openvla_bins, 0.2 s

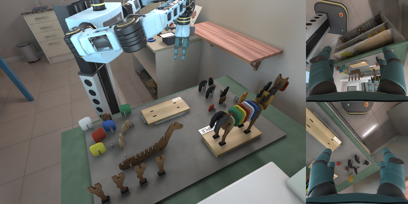R 146 -258 798, 7 73 68, 29 -67 69, 112, tips 19 -66 131, 19 66 131, -19 66 131, -19 -66 131. L 111 -472 1058, 0 95 32, 99 6 -16, 112, tips 19 66 131, 19 -66 131, -19 -66 131, -19 66 131. Base. Camera 1419, -7 -73 -68

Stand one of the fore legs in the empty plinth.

125 140 119 127 124 125 213 128 138 128 128 118 128 128 118 128 128 138 128 128 128 128 128 128 128 255 128 128 128 128 128 128 128 128 128 128 128 128 128 128 128
